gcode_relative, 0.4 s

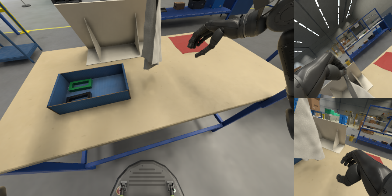R 604 -195 159, 3 49 -87, 92 32 22, 39, tips 15 20 124, 21 74 125, 4 74 125, -13 74 122, -27 76 109. L 596 -31 376, 61 0 -79, -79 0 -61, 0, tips 14 -44 124, 17 -52 126, 2 -48 125, -12 -47 121, -27 -49 110. Base. Head 0 39. Camera 215 -2 372, 57 0 -82, 0 -100 0

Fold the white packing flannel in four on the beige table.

T1 G91 G1 X-34.4 Y25.9 Z9.3 A-10.5 B-6.1 C4.7 S38.9
T2 G91 G1 X15.5 Y15.2 Z-0.3
